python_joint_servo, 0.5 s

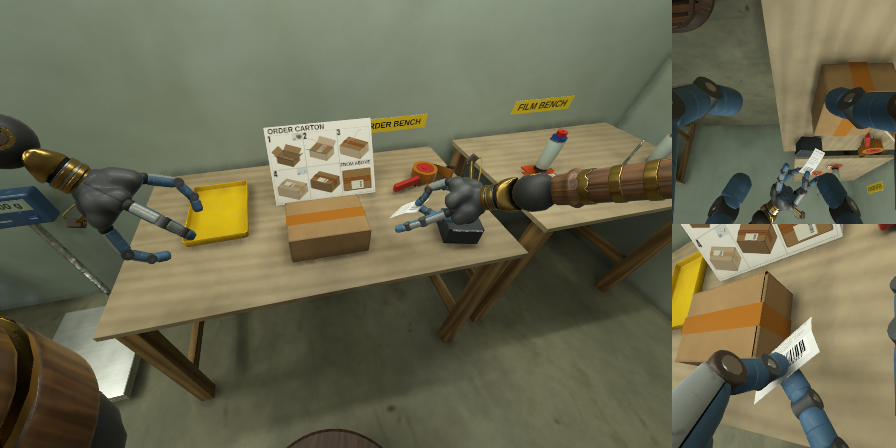R joints 50 114 -125 110 30 9 -112, 756 -135 207, 44 67 -60, -29 -52 -80, 0, tips 0 -8 178, 124 0 174, 0 8 178, -121 0 175. L joints 103 85 -77 124 120 -79 -94, 469 421 303, 21 -57 -80, 48 77 -42, 99, tips 0 60 179, 60 0 179, 0 -59 179, -60 0 179. Torso joints 266. Base. Head 9 45. Camera 115 15 733, 70 11 -71, 16 -99 0
right.servo_j([0.870, 1.998, -2.177, 1.918, 0.516, 0.150, -1.963])
right.gripper.move(0.000)
right.move_thumb(0.000, -0.008, 0.178)
right.move_index(0.124, 0.000, 0.174)
right.move_middle(0.000, 0.008, 0.178)
right.move_ring(-0.121, 0.000, 0.175)
left.servo_j([1.800, 1.477, -1.345, 2.172, 2.101, -1.371, -1.641])
left.gripper.move(0.099)
left.move_thumb(0.000, 0.060, 0.179)
left.move_index(0.060, 0.000, 0.179)
left.move_middle(0.000, -0.059, 0.179)
left.move_ring(-0.060, 0.000, 0.179)
torso.move(0.266)
base.move(0.000, 0.000, 0.000)
head.move(0.163, 0.779)

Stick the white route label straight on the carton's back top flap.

right.servo_j([0.647, 1.999, -2.235, 1.721, 0.252, 0.450, -1.788])
right.move_thumb(0.000, -0.002, 0.175)
right.move_index(0.129, 0.000, 0.171)
right.move_middle(0.000, 0.002, 0.175)
right.move_ring(-0.121, 0.000, 0.176)
left.servo_j([1.731, 1.519, -1.365, 2.170, 2.052, -1.345, -1.583])
left.gripper.move(0.092)
left.move_thumb(0.000, 0.058, 0.179)
left.move_index(0.057, 0.000, 0.179)
left.move_middle(0.000, -0.057, 0.179)
left.move_ring(-0.058, 0.000, 0.179)
